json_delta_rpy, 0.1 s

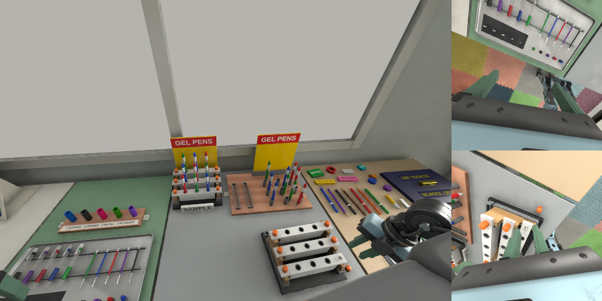R 244 -468 107, 18 20 -96, -87 -42 -25, 25. L 327 382 236, 1 0 -100, 0 -100 0, 110. Base. Head -16 36. Camera 120 -24 647, 78 -22 -59, -27 -96 0

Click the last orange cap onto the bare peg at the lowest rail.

{"right": {"position": {"x": -1.9, "y": -0.6, "z": -2.6}, "rotation": {"roll": 1.6, "pitch": 0.4, "yaw": -3.8}}}
